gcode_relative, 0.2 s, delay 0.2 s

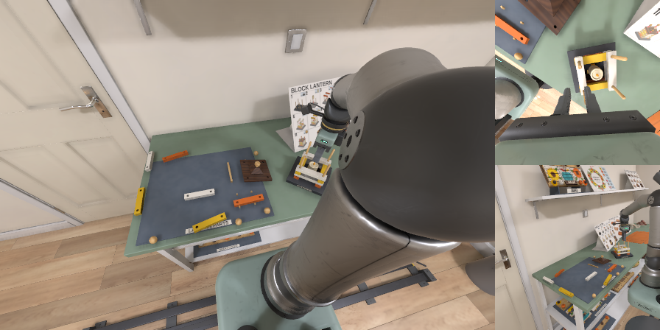R 341 -192 180, 0 0 -100, 69 -73 0, 26. Base. Camera 9 133 588, 64 -15 -75, -22 -98 0

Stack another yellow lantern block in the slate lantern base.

G91 G1 X-0.9 Y40.3 Z-8.9 A0.0 B0.0 C-11.7 S36.9
